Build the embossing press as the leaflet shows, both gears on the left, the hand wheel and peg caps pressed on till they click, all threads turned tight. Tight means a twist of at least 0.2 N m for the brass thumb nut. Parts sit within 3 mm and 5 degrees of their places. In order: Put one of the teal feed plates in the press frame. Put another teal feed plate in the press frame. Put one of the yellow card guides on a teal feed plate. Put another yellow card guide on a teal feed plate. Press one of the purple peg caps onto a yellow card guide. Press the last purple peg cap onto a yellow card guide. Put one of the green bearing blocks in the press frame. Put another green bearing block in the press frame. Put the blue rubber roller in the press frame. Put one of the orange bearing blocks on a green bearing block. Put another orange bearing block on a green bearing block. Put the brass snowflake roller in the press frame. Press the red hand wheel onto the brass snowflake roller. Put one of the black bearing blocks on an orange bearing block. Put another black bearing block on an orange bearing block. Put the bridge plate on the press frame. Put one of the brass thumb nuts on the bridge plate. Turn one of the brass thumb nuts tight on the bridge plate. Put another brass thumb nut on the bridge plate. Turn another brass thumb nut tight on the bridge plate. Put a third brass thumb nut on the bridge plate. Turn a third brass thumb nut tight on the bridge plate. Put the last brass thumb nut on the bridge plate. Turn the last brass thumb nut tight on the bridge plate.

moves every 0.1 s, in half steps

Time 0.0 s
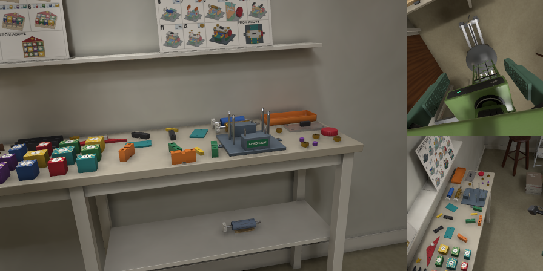C519 R401469369500600500600500508104e406317296

hold
B500500496
B500500486
B500500472
B500500458
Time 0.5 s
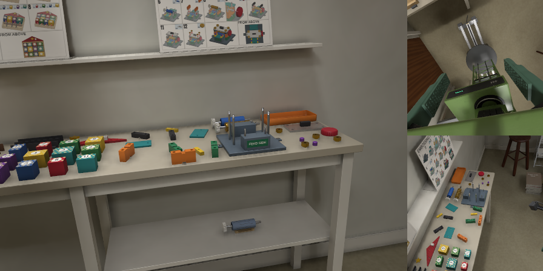C519 R407469370500600500600500502104e407317297

B500500447
B500500438
B500500431
B500500427
B500500426
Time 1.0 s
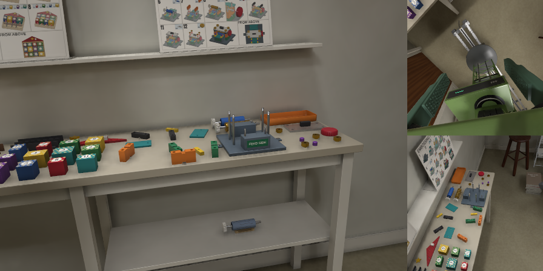C519 R431469367500600500597500477104e413317296

B500500428
B500500433
B500500441
B500500451
B500500462
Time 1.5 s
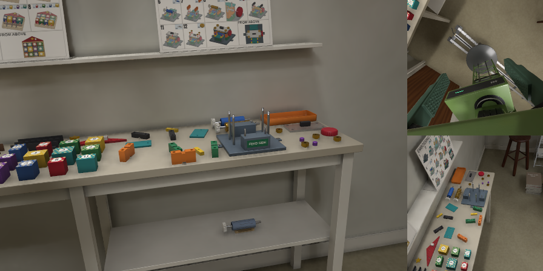C519 R452469360500600500590500456104e419317295

B500500475
B500500489
hold
hold
R500502500 B500500499
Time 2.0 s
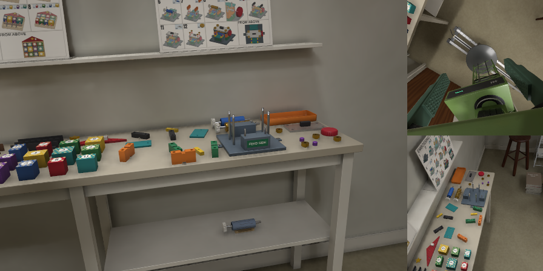C519 R455469359500600500589500453104e420317294

R500510500e500510500
R500522500e499522498
R500532500e499534498
R500542500e501540502
R500552500e505544509
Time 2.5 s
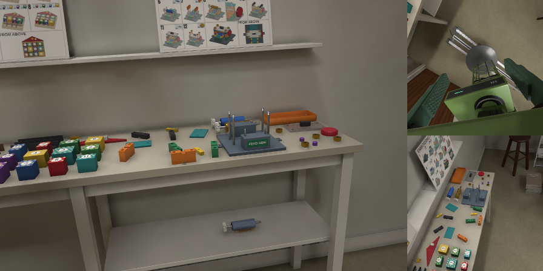C519 R455478358500600500588500453104e421323295

R500550500e504544507
R500546500e503542503
R500542500e501542502
R501538502e499542498
R500538500e499542498
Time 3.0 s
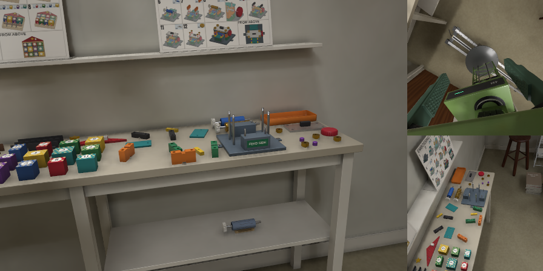C519 R455490359500600500588500453104e421335296

R499542498e500540500
R500542500e501540502
R501538502e499540498
R500538500e497540497
R500542500e500542500
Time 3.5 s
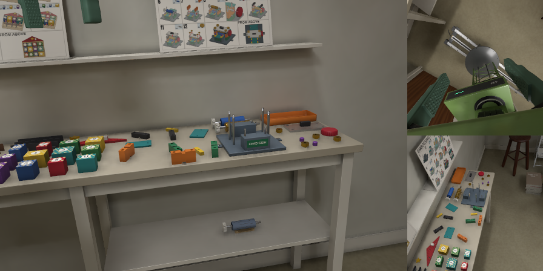C519 R455501359500600500588500453104e421346296

R500542500e500542500
R500540500e499542498
R500540500e499542498
R500540500e499542498
R500534500e495540491
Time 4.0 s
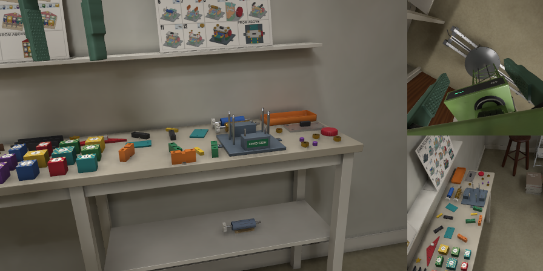C519 R455512359500600500588500453104e421357296

R500522500e494534487
R500510500
hold
hold
hold
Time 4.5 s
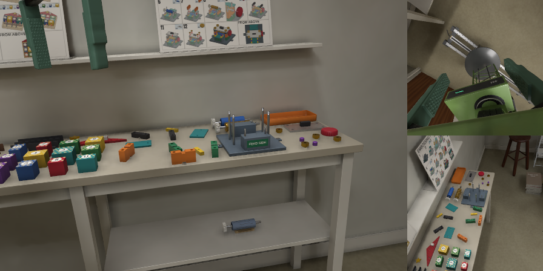C519 R455514359500600500588500453104e420362294

hold
R497512524500498500495
R495524552501494502500
R493538585503490500500
R491548603503488500500
R487554617503486500500
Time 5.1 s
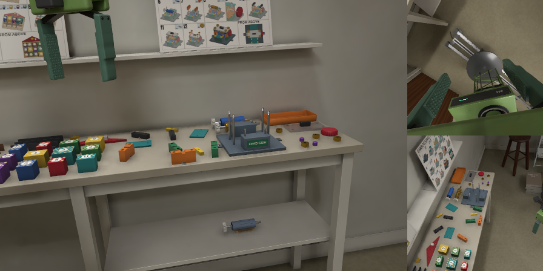C519 R454522375500600501591500459099e427364313

R488556621504484502500
R488554618506484500500
R489554620506486500500
R488554621506486500500
R488554621506486500500
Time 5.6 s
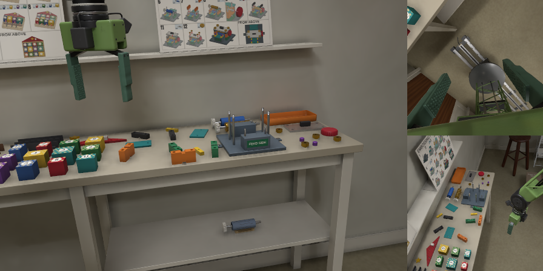C519 R450536407499600503596502472099e434374348

R488554621504486499500
R488554621504484499500
R488554621506484500500
R488554621506486500500
R488556621506486500500
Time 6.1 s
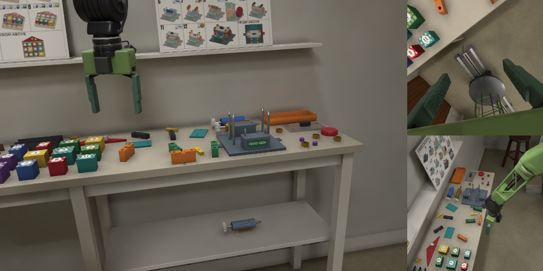C519 R447551440498600506599502485099e435389377

R488554621504486499500
R488554621506486498500
R488554621507486499500
R489554623506484500500
R491554621504484499500
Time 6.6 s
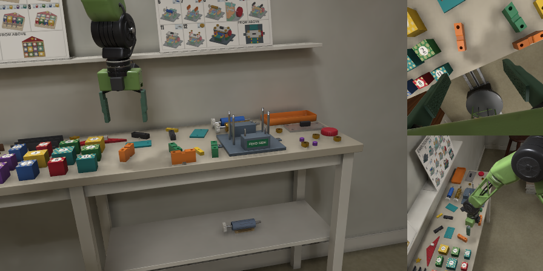C519 R443566472498600509600502499099e434408401

R488554621506486498500
R489554620506486498500
R489552617504486499500
R490550611506486500500
R492548589506490500500
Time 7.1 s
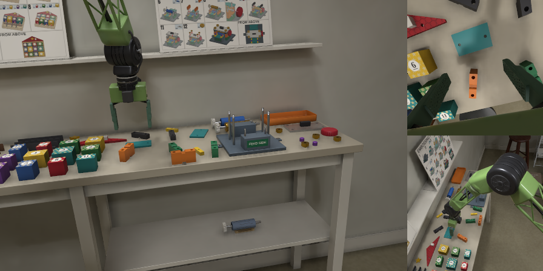C519 R439580503497599512599501512099e432429422

R495544565504492499500
R497536539
R498528520
R500514506
hold
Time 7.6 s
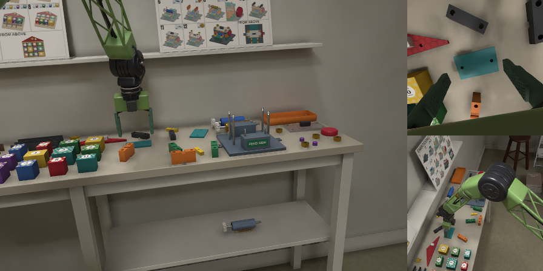C519 R439589513497599513599500516099e432440429

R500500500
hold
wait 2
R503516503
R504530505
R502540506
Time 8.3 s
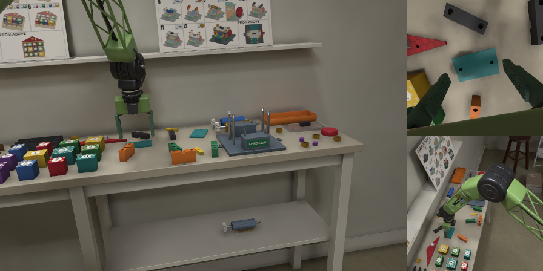C519 R439592514497599513599500516099e432442430

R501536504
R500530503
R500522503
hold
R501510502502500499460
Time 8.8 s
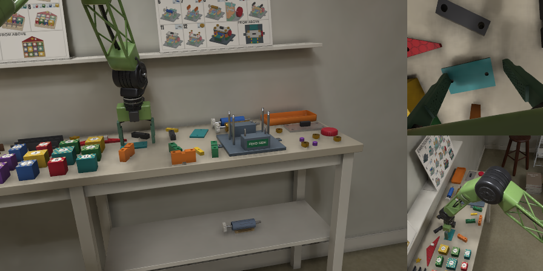C519 R439598514496599513599502516099e433446433

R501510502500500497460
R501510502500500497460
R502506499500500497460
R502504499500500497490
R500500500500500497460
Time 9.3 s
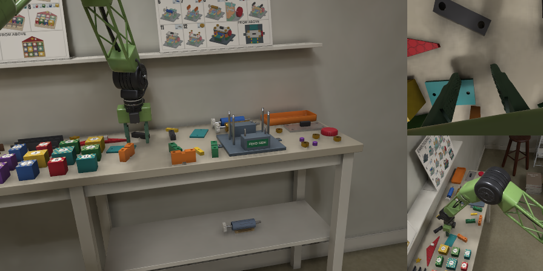C519 R439599515497599513599501516049e433447433

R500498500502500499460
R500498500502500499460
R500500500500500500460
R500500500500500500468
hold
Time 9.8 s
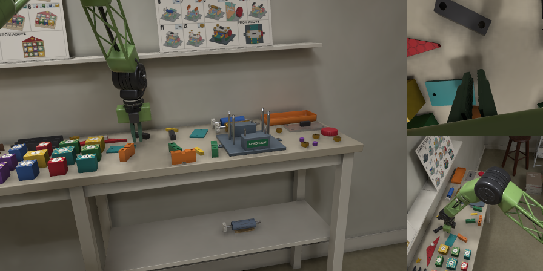C519 R439599514497599514599500516003e433447433

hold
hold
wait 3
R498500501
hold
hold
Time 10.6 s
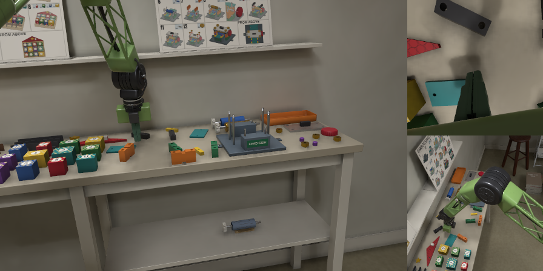C519 R439599515498599514599500516000e432447433

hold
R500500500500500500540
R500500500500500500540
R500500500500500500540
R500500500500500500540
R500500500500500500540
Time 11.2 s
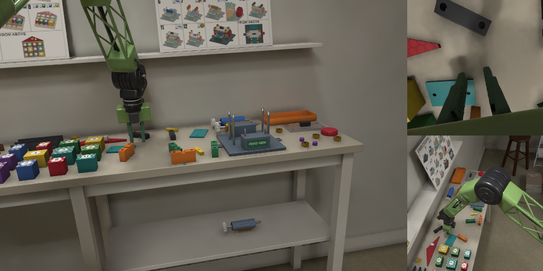C519 R439599515498599514599500516037e432447433

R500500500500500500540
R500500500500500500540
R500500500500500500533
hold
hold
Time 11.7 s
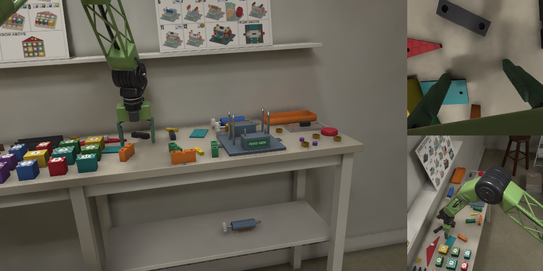C519 R439598515497599514599501516098e433446433

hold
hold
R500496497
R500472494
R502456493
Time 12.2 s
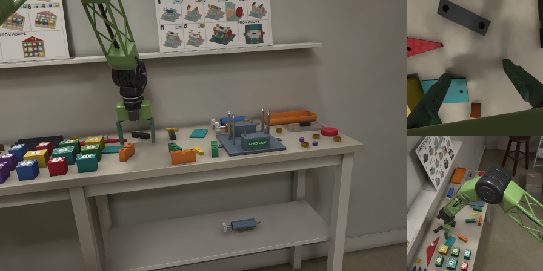C519 R439596514497599514599501516099e432444432

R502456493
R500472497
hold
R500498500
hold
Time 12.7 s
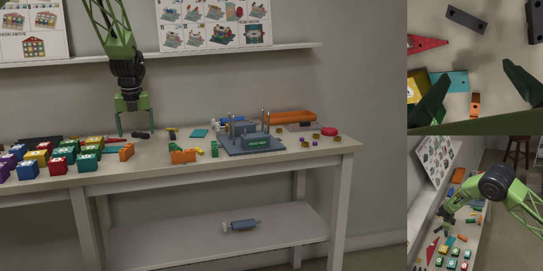C519 R439589513498599514599500516099e432440429

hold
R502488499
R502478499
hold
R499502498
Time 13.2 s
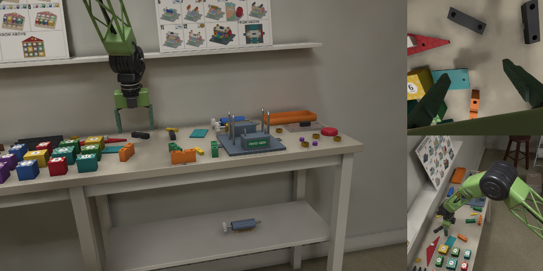C519 R439586513498599514599500516099e432438427

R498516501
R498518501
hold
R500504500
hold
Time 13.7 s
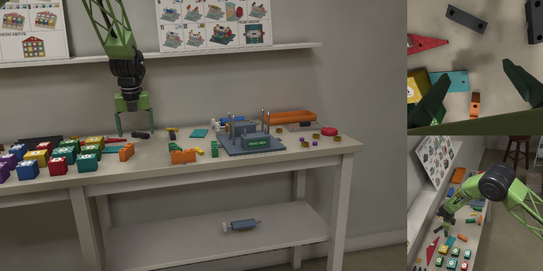C519 R439589513498599514599500516099e432439429

hold
R495500497499484498464
R485498492496466495500
R475496487496446493500
R470494483495430491500
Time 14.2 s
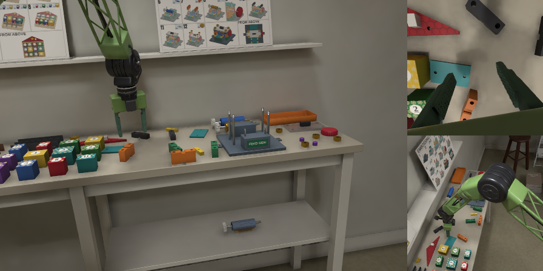C519 R435588511498599511589497546067e430439429

R469494482495422491500
R466494482493420492500
R465494480492420494500
R466494482492422494500
R470494483493430495500
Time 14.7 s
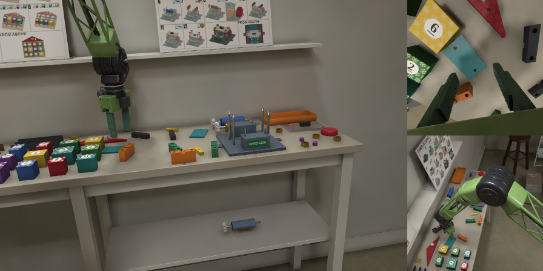C519 R426587506499600503534497594063e424437428

R474496485495438497500
R480504488496452498500
R486514493497466500500
R492522497497480500500
R496522498
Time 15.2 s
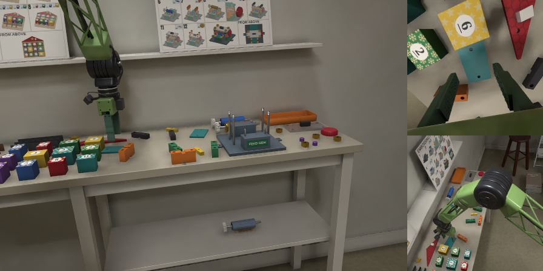C519 R422590504500600500500500600063e420438429

R500514500500498500500
hold
R500502500
hold
hold
hold
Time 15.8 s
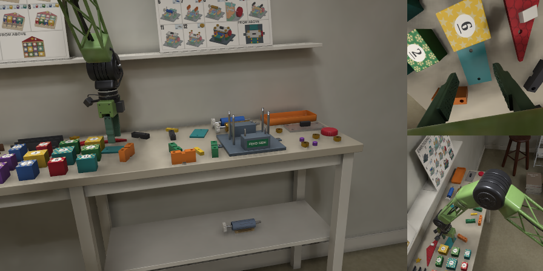C519 R422591504500600500500500600063e420439429

R500524500
R503546500
R503550500
R501534502
R500518500
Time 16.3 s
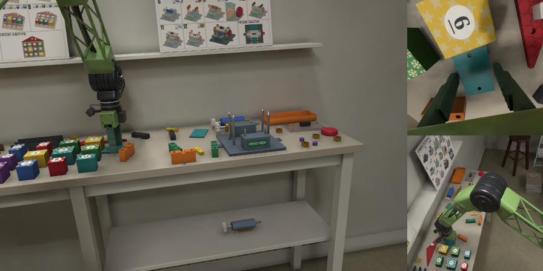C519 R422601504500600500500500600063e420445433

hold
hold
R500500500500500500460
R500500500500500500460
R500500500500500500460
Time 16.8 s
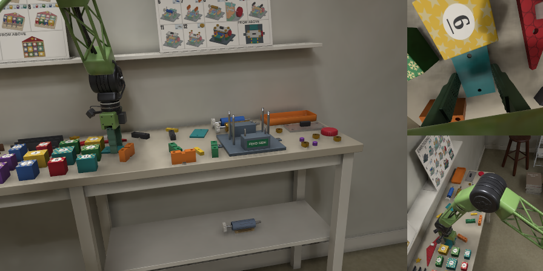C519 R422601504500600500500500600056e420446434

R500500500500500500490
R500500500500500500490
R500500500500500500490
hold
R500500500
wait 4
R500474500
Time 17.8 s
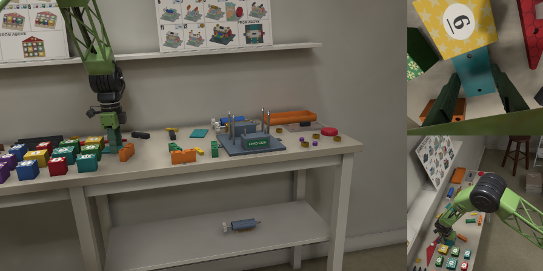C519 R422601504500600500500500600055e420446434

R500444500
R506410500500502500500
R514390501
R533380501500504500500
R551386504500508500500
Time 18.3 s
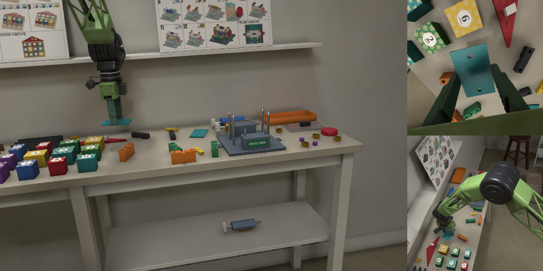C519 R427573504500600501503499600055e422431423

R575406507498510501500
R597424509498512501500
R614448510500516500500
R623470511500518500500
R627492513500518500500
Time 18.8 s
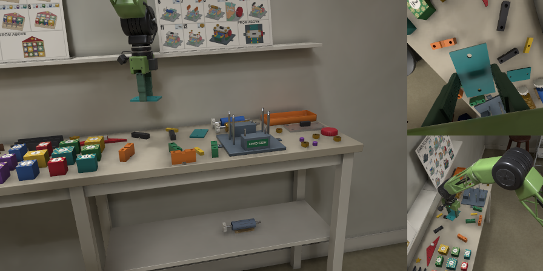C519 R456558507499600500517500599055e438424417

R628508511499518498500
R623526511500516497500
R616548509502516499500
R600574509500514500500
R580596508500510500500
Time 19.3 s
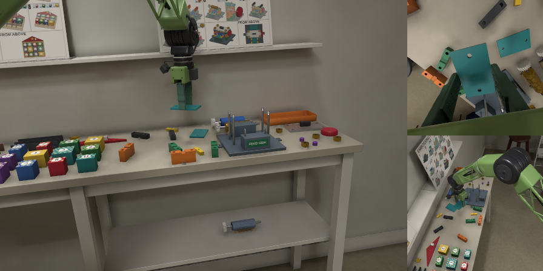C519 R486571510499600499531501595055e458436421

R552610505502508499500
R531610502
R514596501
R504578502
R499554498
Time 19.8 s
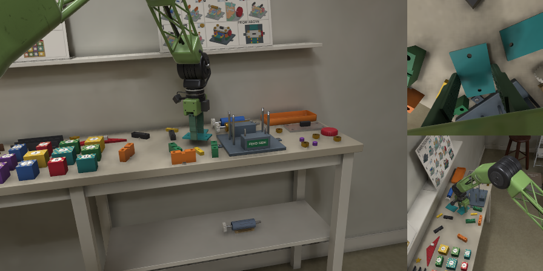C519 R493596510500600500533500594055e465454430

R497534500
R500516500
R500504500
hold
hold
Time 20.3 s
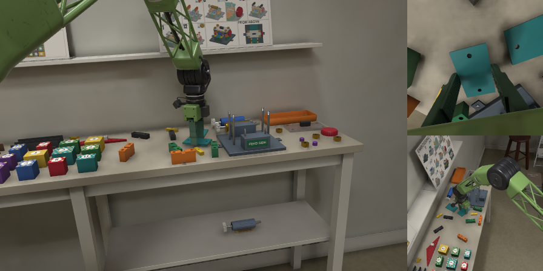C519 R492600510500600500533500594055e466456431

hold
R501502502500502500500
R503506503
R501508502
R500508500
hold
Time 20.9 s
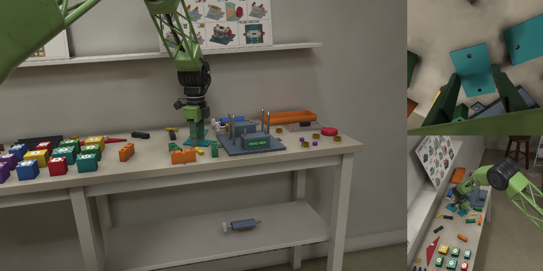C519 R493601510500600500534500594055e466458432

hold
hold
R500502500500500500510
R500502500500500500508
hold
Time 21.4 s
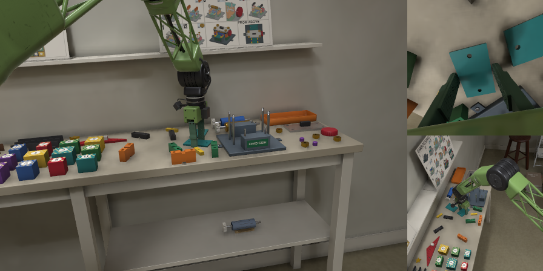C519 R493601510500600500534500594063e466458432

hold
R498492501
R498472501
R500456500
R499448498
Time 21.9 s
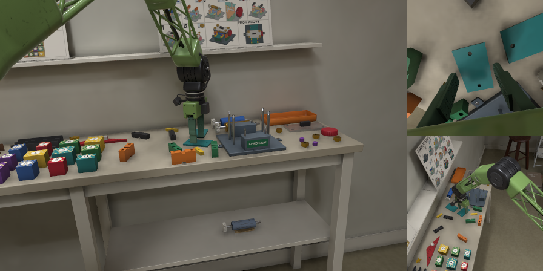C519 R493596511500600500534500594063e465454430

R499458498
R499472498
R500490500
R500508500
R500514500
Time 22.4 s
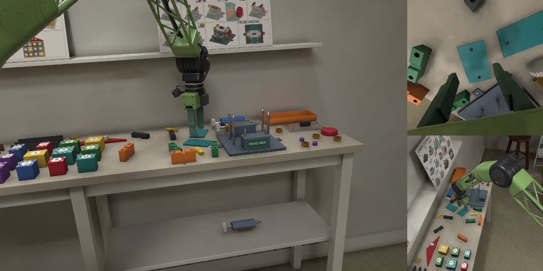C519 R492590510500600500534500594063e465451428

R500508500
hold
hold
hold
R501524502
R501548502
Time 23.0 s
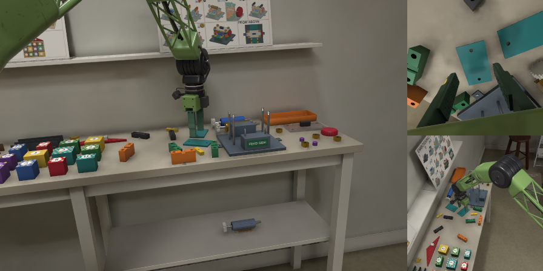C519 R492593510500600500534500594063e465452429

R501552502
R500534500
R500516500
hold
hold
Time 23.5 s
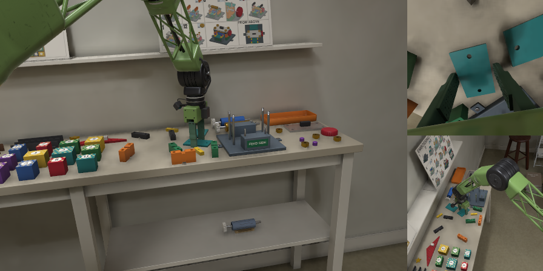C519 R493601511500600500534500594063e466458432

R500500500500500500460
R500502500500500500460
R500500500500500500460
R500500500500500500490
R500500500500500500490
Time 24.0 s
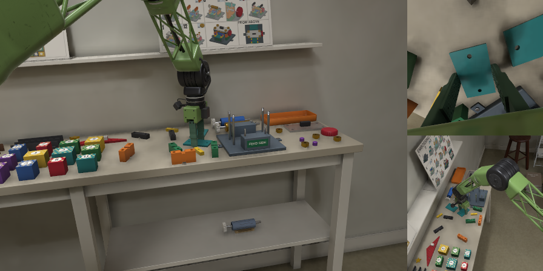C519 R493601511500600500534500594055e466458432

R500500500500500500490
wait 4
R500476500
R500446500
R503410500500498500500
R513392502498496501500
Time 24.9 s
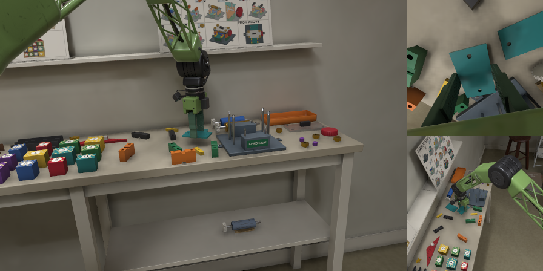C519 R493590511500600500533500594055e465451428

R533388508498488501500
R557396514500480500500
R585420522500470500500
R604446527500462500500
R614480532500458500500
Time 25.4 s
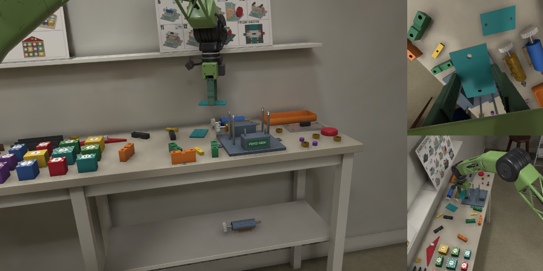C519 R511566515499600500511500599055e473446422

R613506530500458500500
R596540526502466499500
R572568520502474499500
R542576512502484499500
R518572506
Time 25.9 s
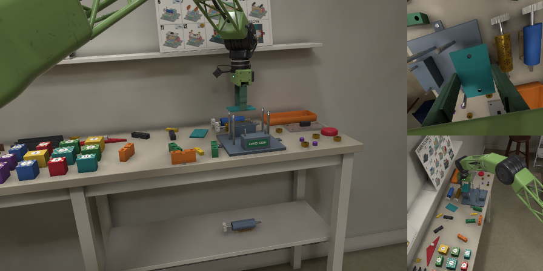C519 R533577521499600500483500599055e486466427

R504552502502498499500
R503534500
R502518499
R500506500
hold
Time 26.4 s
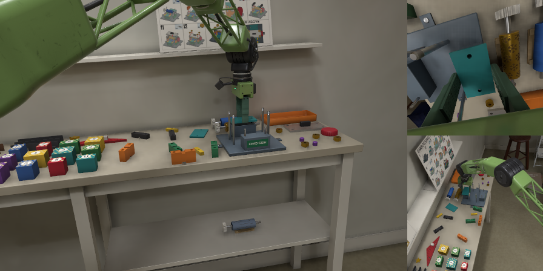C519 R534585522500600500482500598055e488471429

hold
hold
R500502500
R500506500
R502510499
R502510499
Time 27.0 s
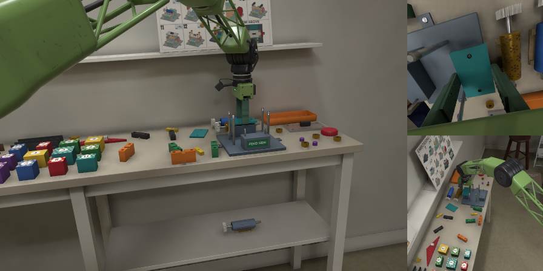C519 R534586521500600500482500598055e488471429

R500510500
R500510500
hold
hold
hold
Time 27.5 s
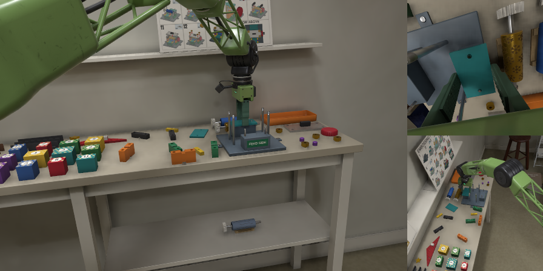C519 R534588521500600500482500598055e488472429

R500502500500500500510
R500502500500500500508
hold
hold
R498496501
R497478500500502500500
